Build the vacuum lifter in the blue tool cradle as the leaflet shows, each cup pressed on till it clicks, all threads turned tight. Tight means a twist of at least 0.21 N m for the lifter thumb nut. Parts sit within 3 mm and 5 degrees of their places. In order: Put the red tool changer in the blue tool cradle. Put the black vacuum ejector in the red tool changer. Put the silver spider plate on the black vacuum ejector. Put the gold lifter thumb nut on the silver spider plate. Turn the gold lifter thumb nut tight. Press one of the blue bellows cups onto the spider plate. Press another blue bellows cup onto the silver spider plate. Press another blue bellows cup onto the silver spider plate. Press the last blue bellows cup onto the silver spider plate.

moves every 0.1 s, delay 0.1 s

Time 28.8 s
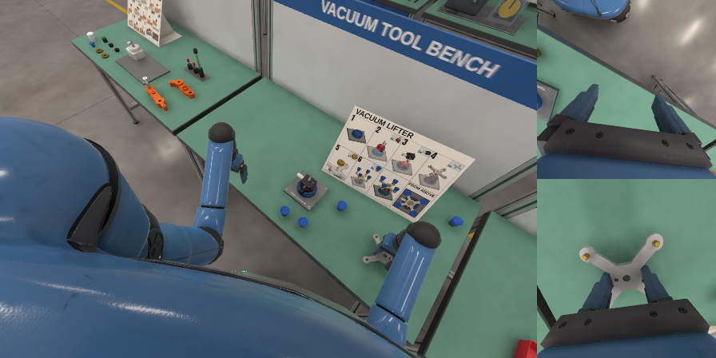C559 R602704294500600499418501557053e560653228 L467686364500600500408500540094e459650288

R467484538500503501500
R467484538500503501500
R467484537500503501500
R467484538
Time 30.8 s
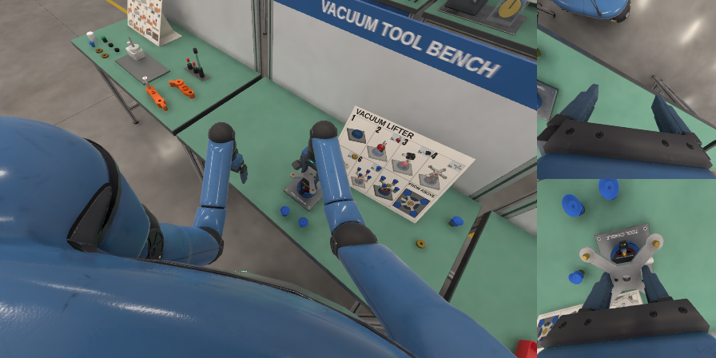C559 R542683362500600500429500570053e550629283 L467686364500600500408500540094e459650287

hold
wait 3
R501501500
R501504500
R500505500
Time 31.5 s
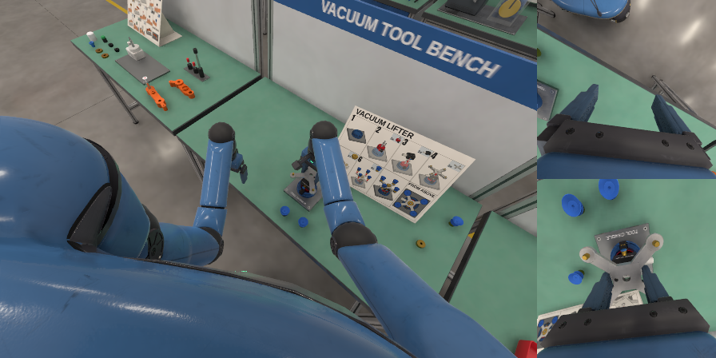C559 R543684362500600500429500570053e550629283 L467686364500600500408500540094e459650287

R500505500
R500505500
R500505499
R500506499
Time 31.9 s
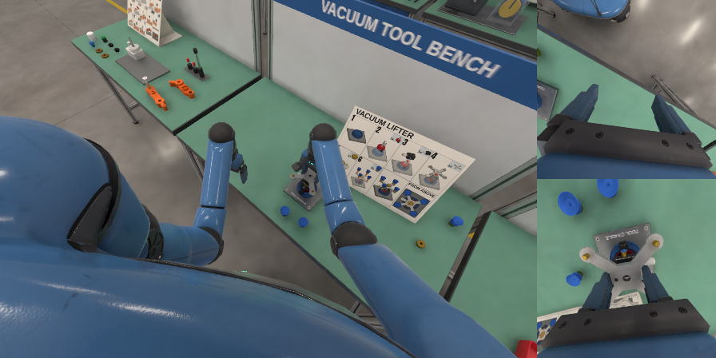C559 R543686362500600500429500570053e550629283 L467686364500600500408500540094e459650287

R500507500
R500507500
R500505500
R500505500
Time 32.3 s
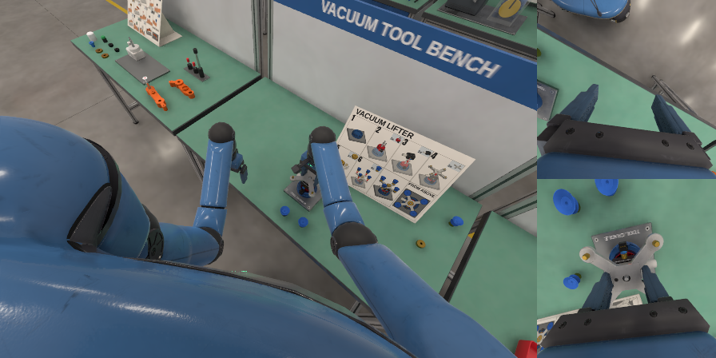C559 R543689362500600500429500570053e550629283 L467686364500600500408500540094e459650287

R500505500
R500506500
R500504500
R500502500
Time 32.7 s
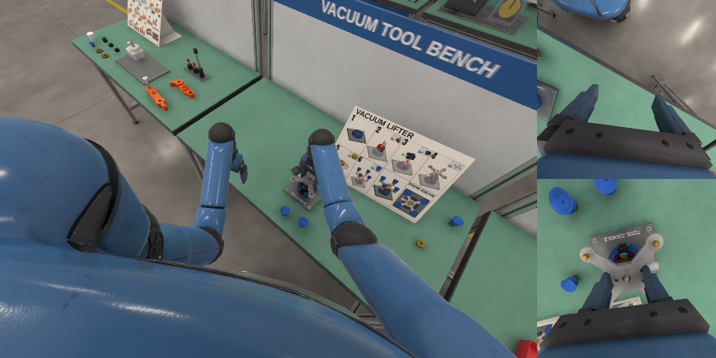C559 R543692362500600500429500570053e550629283 L467686364500600500408500540094e460650288

hold
hold
R500501500500500500517
R500500500
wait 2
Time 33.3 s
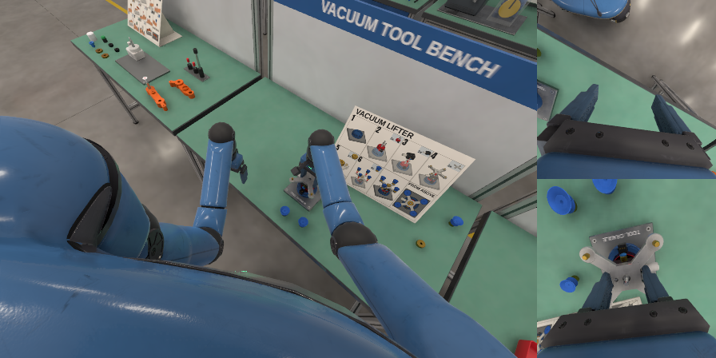C559 R543692362500600500429500570053e550629283 L467686364500600500408500540094e459650288

hold
hold
hold
hold
R500492499
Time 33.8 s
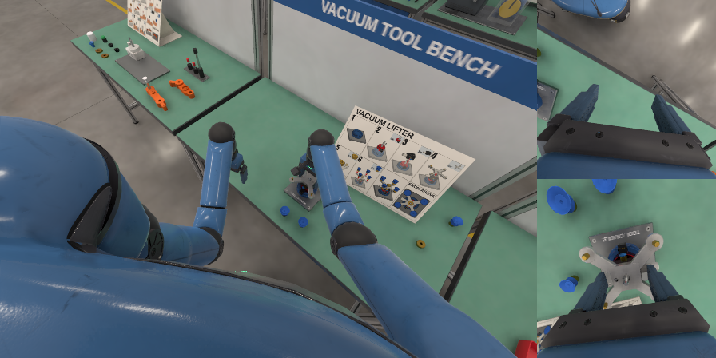C559 R543692362500600500429500570070e550629283 L467686364500600500408500540094e459650287

R502484498500499500500
R512476493500496500500
R525473486500493500478
R536478480499490500500
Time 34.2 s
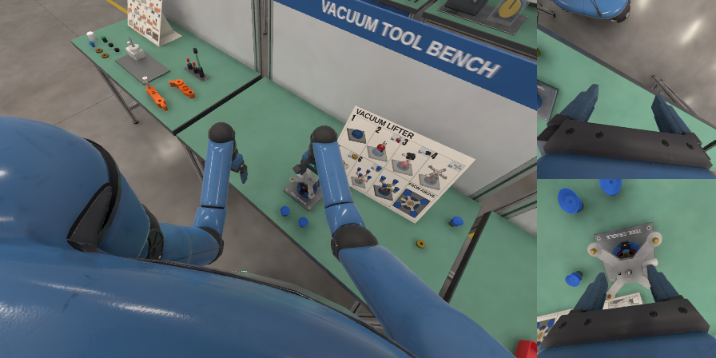C559 R545686361500600500427500568070e551630281 L467686364500600500408500540094e460650287

R543487476499487500500
R547495474499486500500
R547501473499487500500
R547505473499487500500
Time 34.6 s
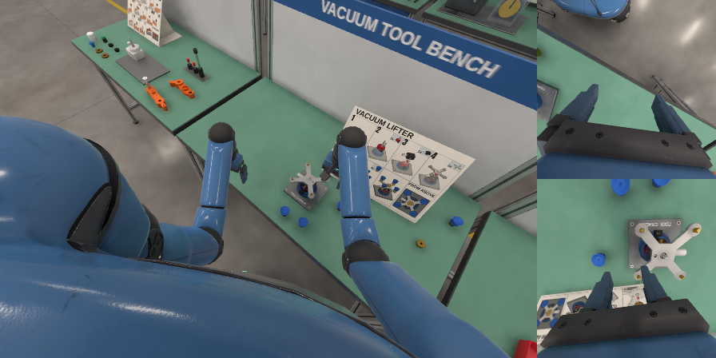C559 R562679351500600500416500554048e559637273 L467686364500600500408500540094e459650288

R546509474500487500500
R546512475500487500500
R545515475500487499500
R544516475500488499500
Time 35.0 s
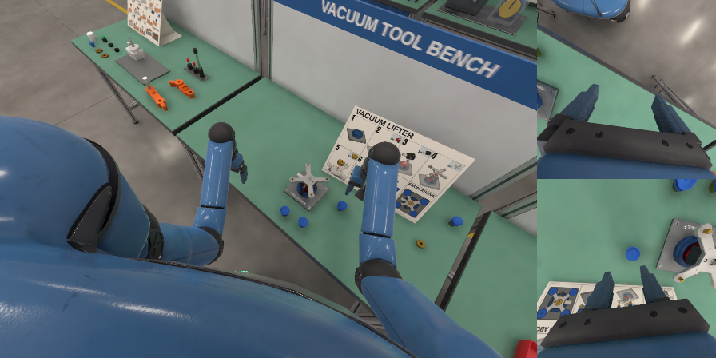C559 R583683340499600500407499536048e566642264 L467686364500600500408500540094e459650287

R544517475499488499500
R544518475500488500500
R543519474500488500500
R543518475500488499500
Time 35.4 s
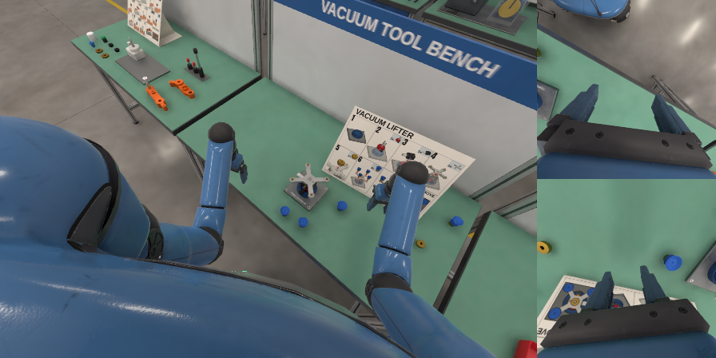C559 R602690329499600500402499518048e571644256 L467686364500600500408500540094e459650287

R543518475500488499500
R543517474500488499500
R543516474500488499500
R543515475500488500500
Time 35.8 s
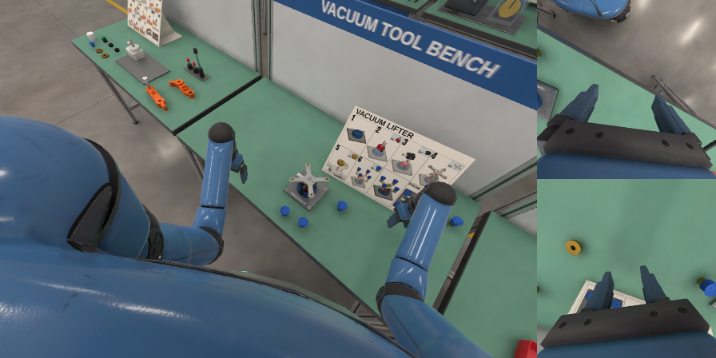C559 R622699317500600500400500500048e577645252 L467686364500600500408500540094e459650287

R541513476500488500500
R533510480500490499500
R524507486500493499500
R514503491500496499500
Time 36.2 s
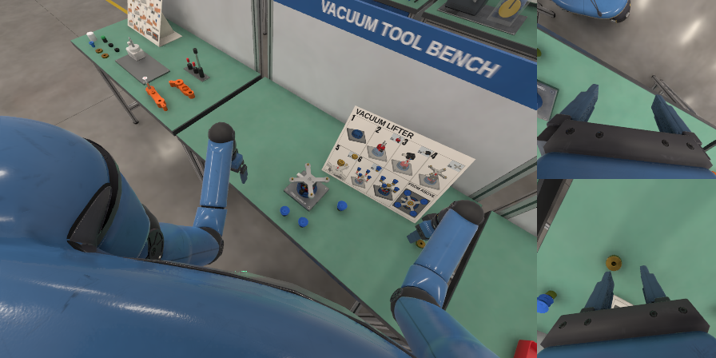C559 R639705307499600500402499482048e583644250 L467686364500600500408500540094e459650287

R507501495
hold
R501500500500500500500
hold
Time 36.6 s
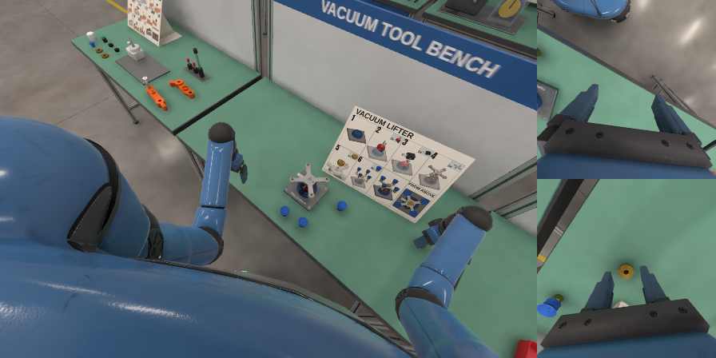C559 R643706304500600500402500479048e585643249 L467686364500600500408500540094e459650287

hold
hold
R500503500
R500507500
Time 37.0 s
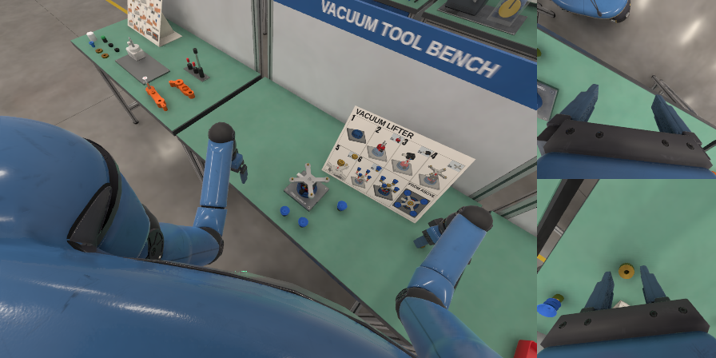C559 R643706304500600500402500479048e585643249 L467686364500600500408500540094e459650287

R500511500
R500512500
R500509500
R500505500500500500460
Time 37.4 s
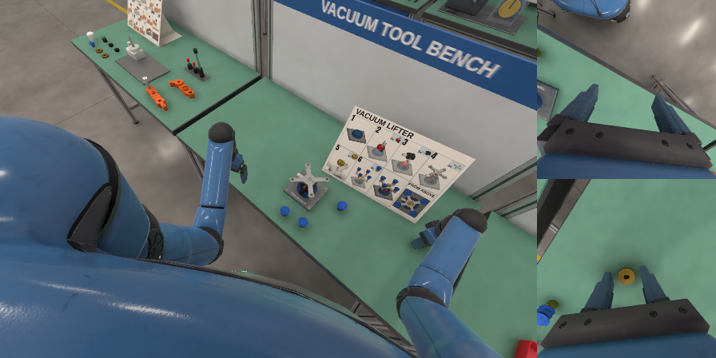C559 R643711304500600500402500479048e586643250 L467686364500600500408500540094e459650287

R500502500500500500460
R500501500500500500460
R500501500500500500460
R500500500500500500469
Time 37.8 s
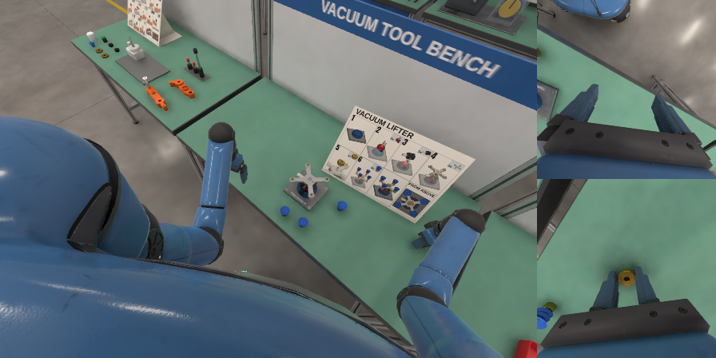C559 R643712304500600500402500479029e586643250 L467686364500600500408500540094e459650287

hold
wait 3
R499493500500499500500
R495486502500497500500
R480483510500488499500
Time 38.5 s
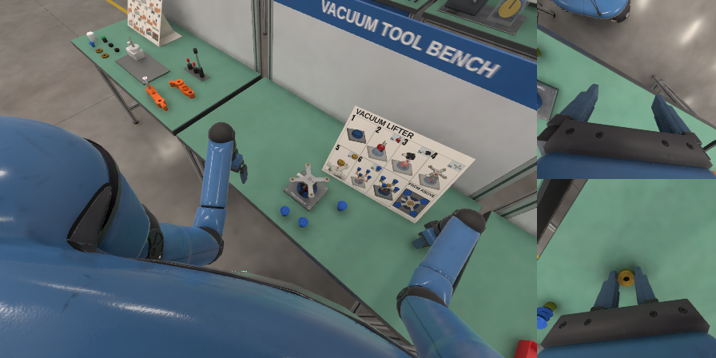C559 R643711304500600500402500478029e586643250 L467686364500600500408500540094e459650287

R465483518499479499500
R456483522499474500500
R455483524499473500500
R455483524499473500500
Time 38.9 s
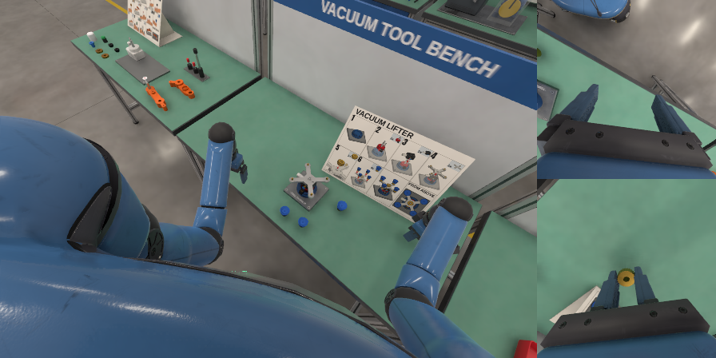C559 R630703311501600499412501452029e579645250 L467686364500600500408500540094e459650288

R456482525500474501500
R456481525501474502500
R456480525501474502500
R456479525501474501500
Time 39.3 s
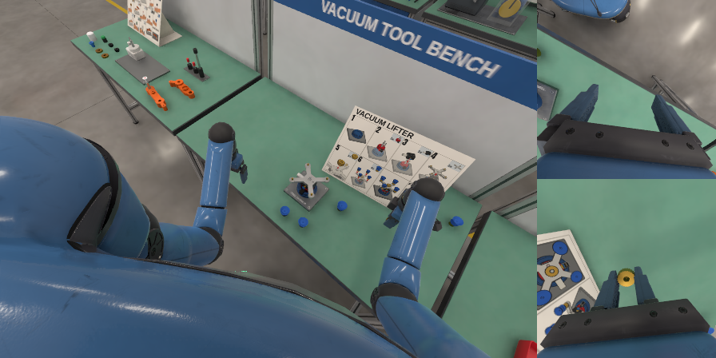C559 R610696322501600499438500421029e572646252 L467686364500600500408500540094e459650287

R456479525501474501500
R455479525500474502500
R456479525500474503500
R456480525500473503500
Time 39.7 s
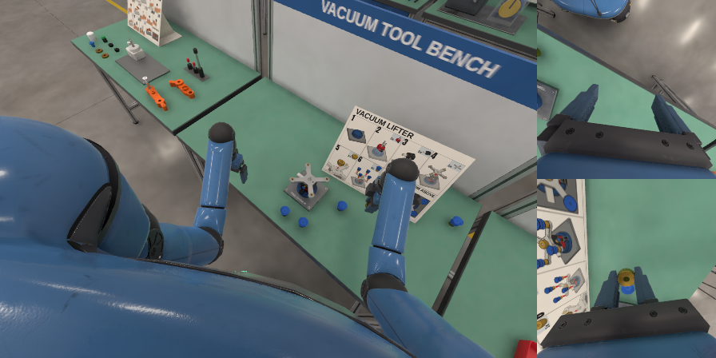C559 R591686334500600500474500403029e568644259 L467686364500600500408500540094e460650287

R456481525500472503500
R456484526500469502500
R455488526500467502500
R456494526500465501500
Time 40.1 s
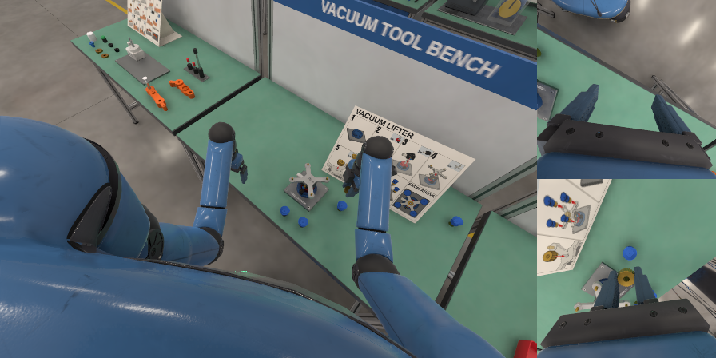C559 R571679345496600499519499402029e562639269 L467686364500600500408500540094e459650287

R458500525501464500500
R461506523502464499500
R465510521503466498500
R473511517503472498500
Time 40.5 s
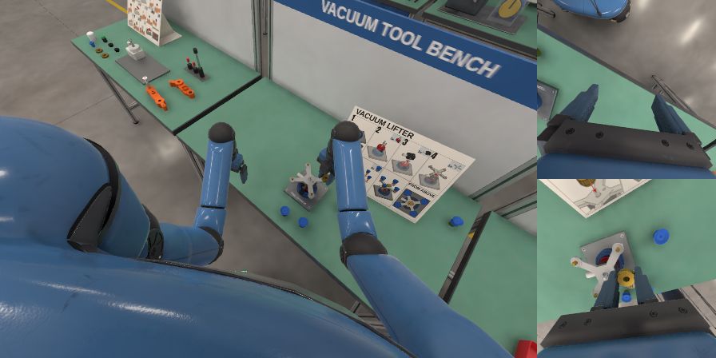C559 R552678356498600497567500426029e555632279 L467686364500600500408500540094e459650287

R481509512502480499500
R489505507502488500500
R495502503501494500500
R498501501
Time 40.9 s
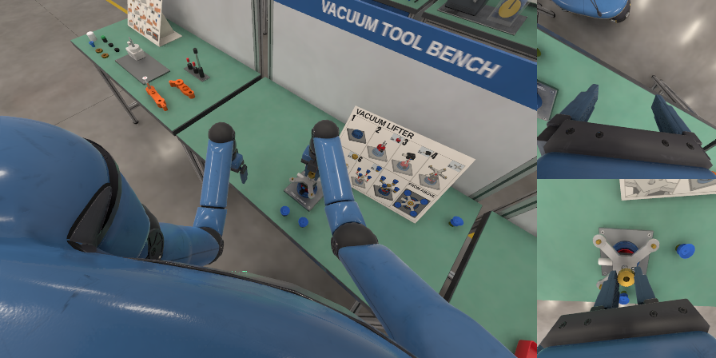C559 R543682362500600500588500452029e551629282 L467686364500600500408500540094e460650287

R500500500500499500500
hold
hold
hold
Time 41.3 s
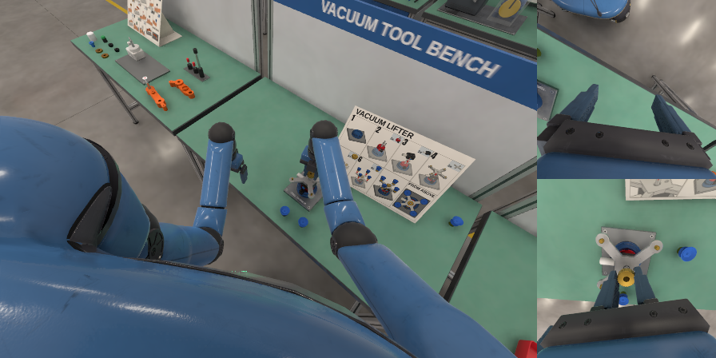C559 R543683362500600500589500454029e550629283 L467686364500600500408500540094e459650287

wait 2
R500501500
R500503500
R499504500
R500504500
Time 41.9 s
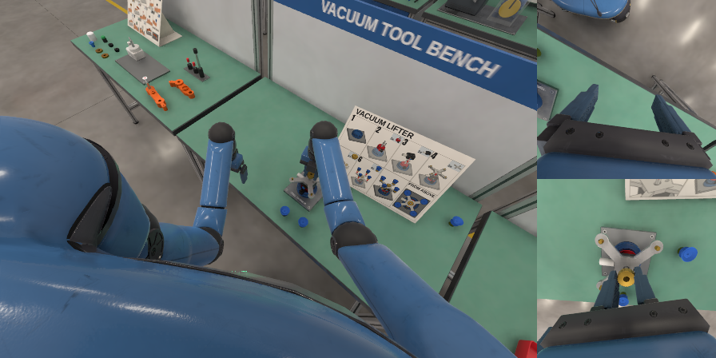C559 R543684362500600500589500454029e550629283 L467686364500600500408500540094e459650287

R500504500
R500505499
R500505499
R500506500
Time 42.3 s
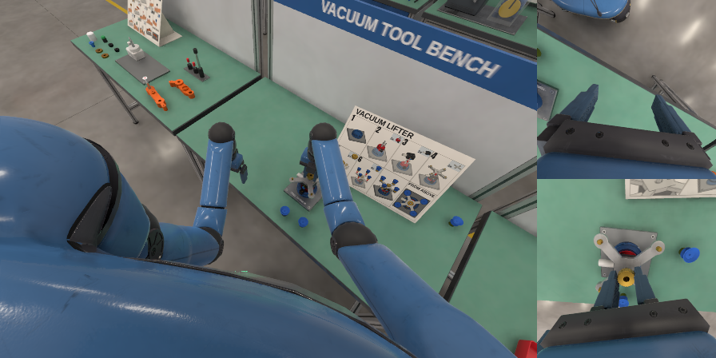C559 R543686362500600500589500454029e550629283 L467686364500600500408500540094e459650288

R500505501
R500504500
hold
R500501500
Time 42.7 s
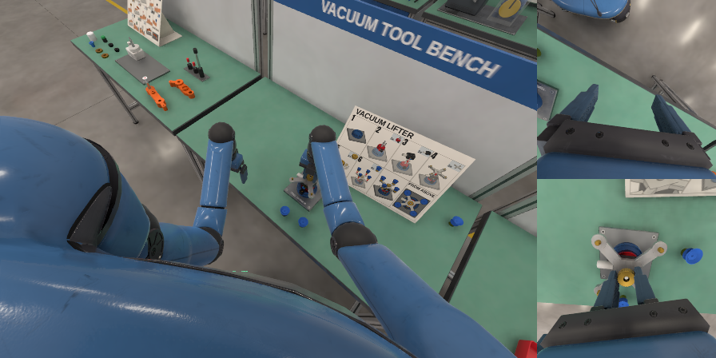C559 R543688362500600500589500454029e550629283 L467686364500600500408500540094e459650288

hold
hold
R500501500500522500500
R500501500500544500500
R500501500500551500500
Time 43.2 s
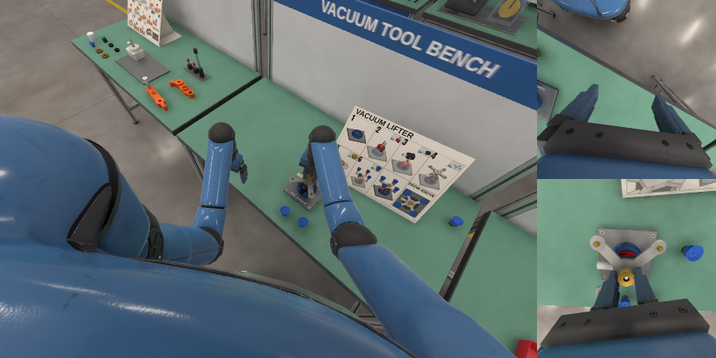C559 R543688362500600500582500443029e550629283 L467686364500600500408500540094e459650288

R500501500500551500500
R500501500500552500500
R500501500500552500500
R500501500500552500500
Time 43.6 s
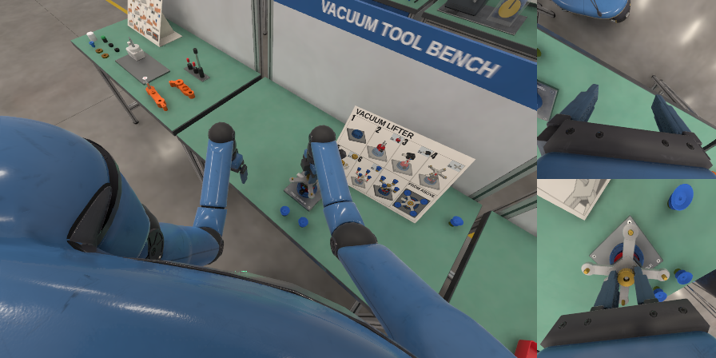C559 R542688362500600500518500402029e550629283 L467686364500600500408500540094e459650288

R500501500500552500500
R500501500500552500500
R500501500500552500500
R500500500500551500500
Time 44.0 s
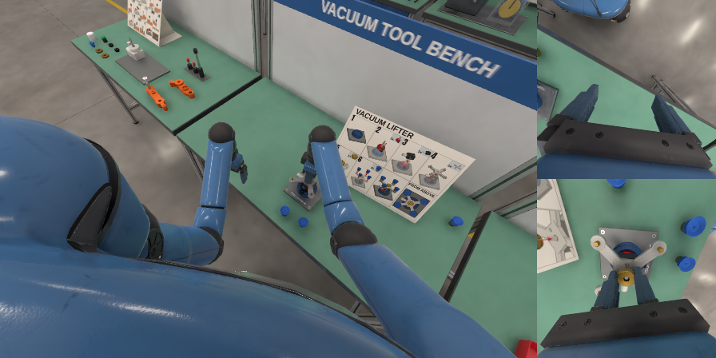C559 R542688362500600500443500418029e550629283 L467686364500600500408500540094e459650288

R500500499500552500500
R500500499500552500500
R500500499500551500500
R500500500500551500500
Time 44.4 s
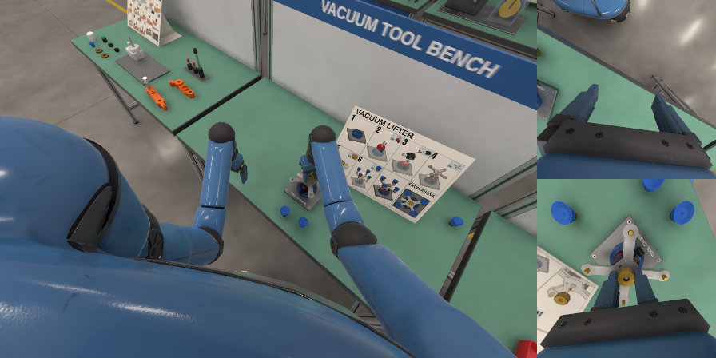C559 R542688362500600500402500482029e550629283 L467686364500600500408500540094e459650287

R500500500500551500500
R500500500500551500500
R500500500500551500500
R499500500500551500500
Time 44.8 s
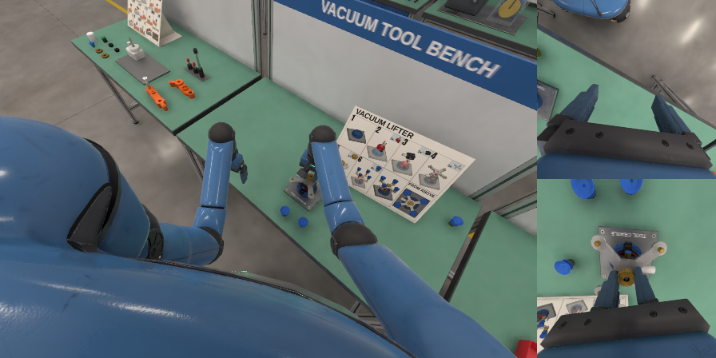C559 R543688362500600500417500556029e550629283 L467686364500600500408500540094e459650288

R499500500500551500500
R499500500500551500500
R500500500500551500500
R500500500500551500500
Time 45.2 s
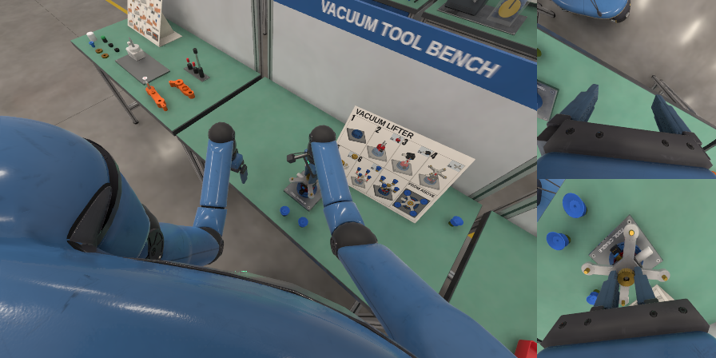C559 R542688362500600500481500598029e550629283 L467686364500600500408500540094e459650288

R499500500500552500500
R499500500500552500500
R499500500500551500500
R500500500501551500500
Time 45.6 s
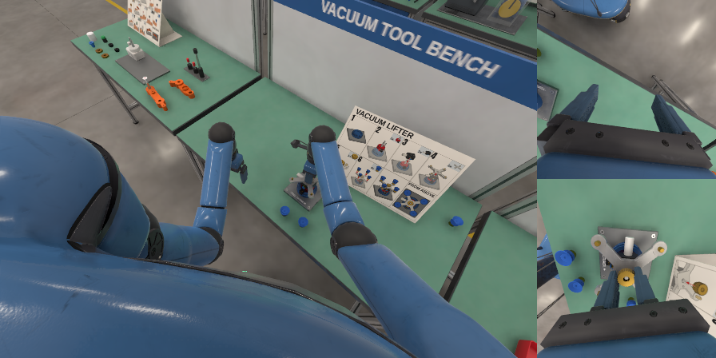C559 R543688362500600500556500583029e550629283 L467686364500600500408500540094e459650288

R500500500501547500500
R500500500500529500500
R500500501500510500500
hold
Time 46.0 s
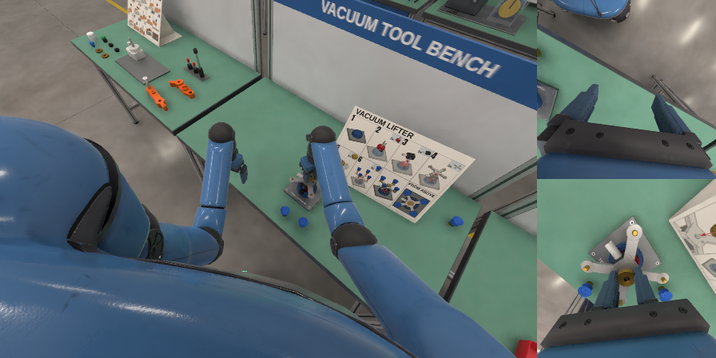C559 R543688362500600500594500533029e550629283 L467686364500600500408500540094e459650288

hold
R500500500500499500510
R500500500500494500508
R500500500500475500500
R500500500500456500500
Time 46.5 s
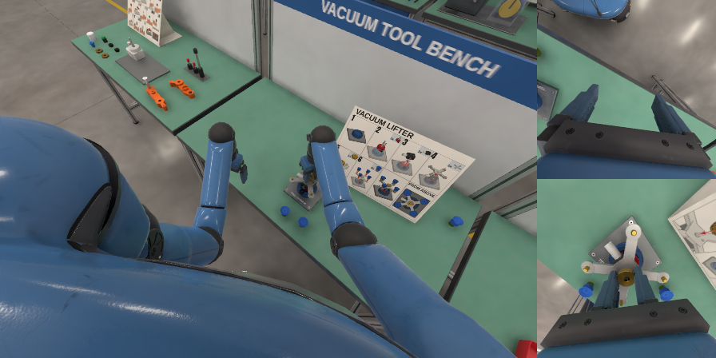C559 R543688362500600500594500535031e550629283 L467686364500600500408500540094e459650288

R500500500500448500500
R500500500500446500500
R500499500500446500500
R500499500500446500500
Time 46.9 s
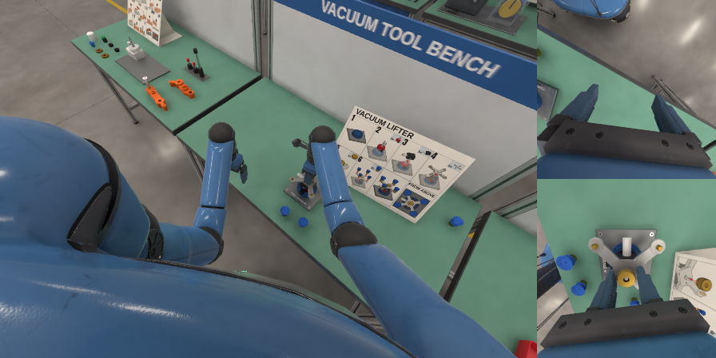C559 R543688362500600500545500589037e550629283 L467686364500600500408500540094e459650287

R500500500500446500500
R500500499500446500500
R500500499500446500500
R500500500500446500500
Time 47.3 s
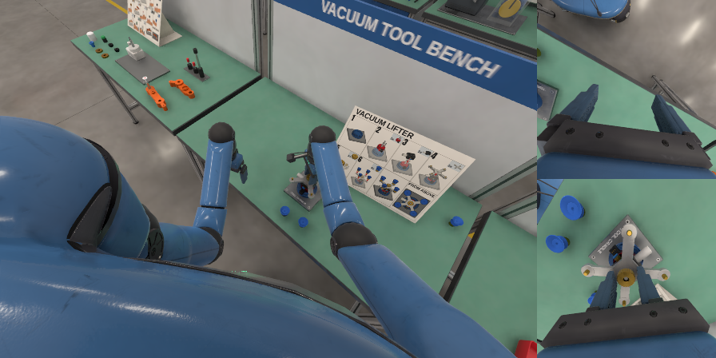C559 R543688362500600500465500594037e550629282 L467686364500600500408500540094e459650287

R500500500499446500500
R500499500499446500500
R500499500500446500500
R500500500500446500500
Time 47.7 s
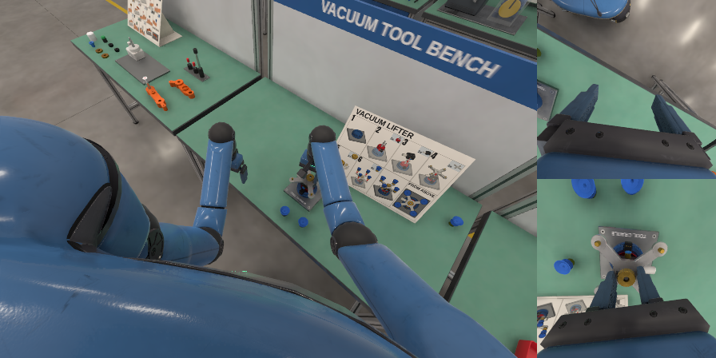C559 R543688362500600500407500538037e550629283 L467686364500600500408500540094e459650287

R500500499500446500500
R500499499500446500500
R500500500500446500500
R500500500500446500500
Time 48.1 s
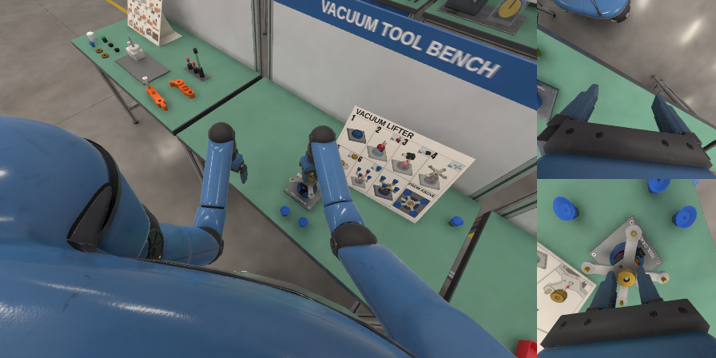C559 R543688362500600500410500457037e550629283 L467686364500600500408500540094e459650287

R500499500500446500500
R500499500500446500500
R500500500500446500500
R500500500500446500500
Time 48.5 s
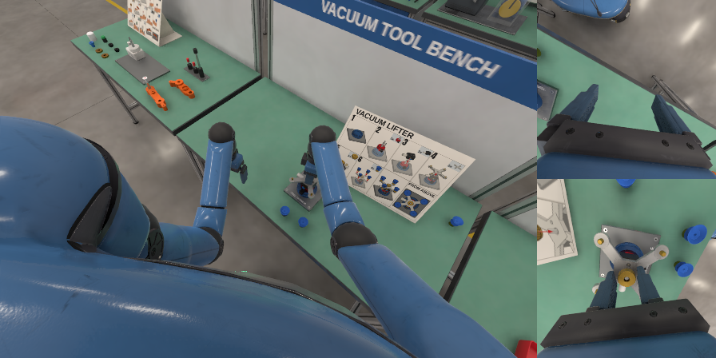C559 R543688362500600500470500405037e550629283 L467686364500600500408500540094e459650287

R500500500500446500500
R500500500500447500500
R500499499500446500500
R499499499500450500463
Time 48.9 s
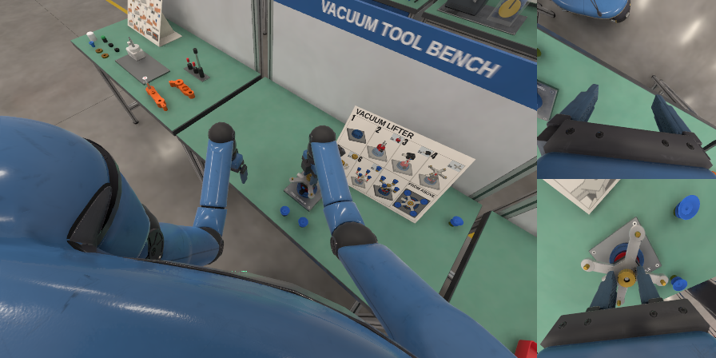C559 R543688362500600500550500413037e550629283 L467686364500600500408500540094e459650287

R499500500500468500500
R500500500500490500500
R501499500501520500500
R500500500501543500500
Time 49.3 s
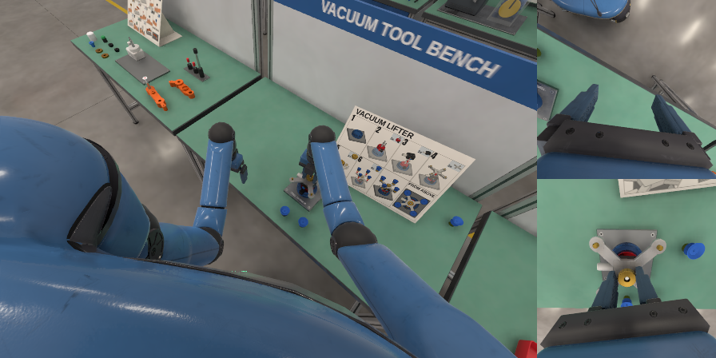C559 R542688362500600500584500447030e550629283 L467686364500600500408500540094e459650287

R500500500500553500500
R500499500500555500500
R500499500500555500500
R500499500500554500500
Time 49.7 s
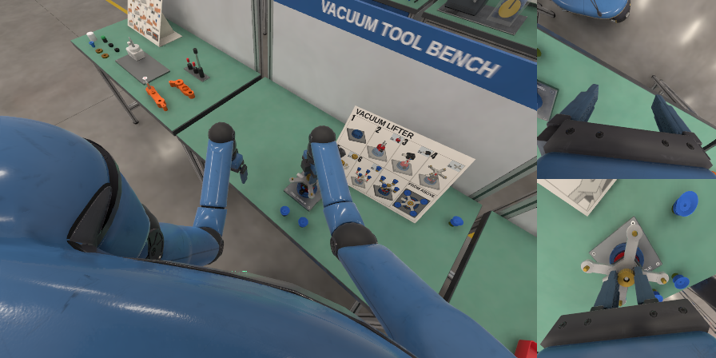C559 R543688362500600500527500404029e550629283 L467686364500600500408500540094e459650287

R500499500500554500500
R500499500500555500500
R500499500500555500500
R500499500500554500500
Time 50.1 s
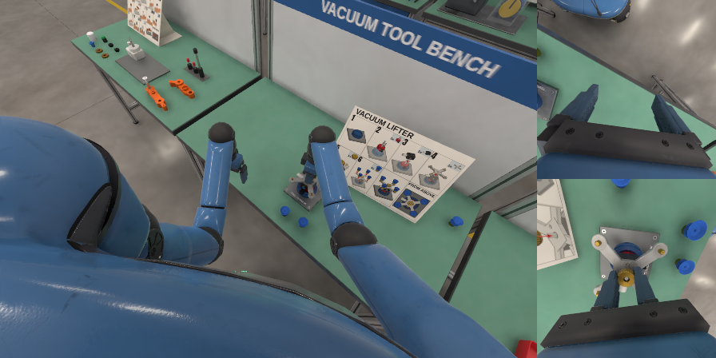C559 R543688362500600500446500416029e550629283 L467686364500600500408500540094e459650287

R500499500500554500500
R500499500500555500500
R500499500500555500500
R500499500500555500500
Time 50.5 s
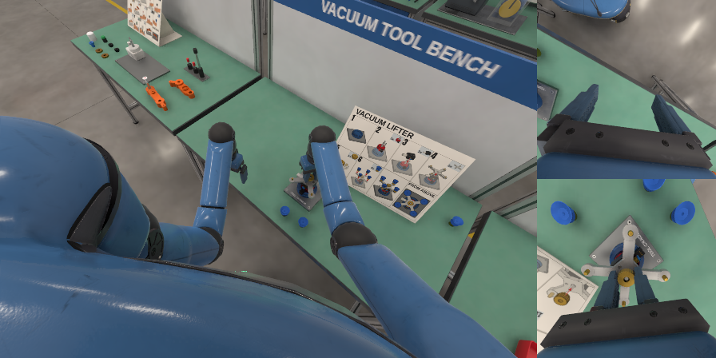C559 R543688362500600500401500483029e550629283 L467686364500600500408500540094e459650287

R500499500500554500500
R500499500500554500500
R500499500500555500500
R500499500500555500500
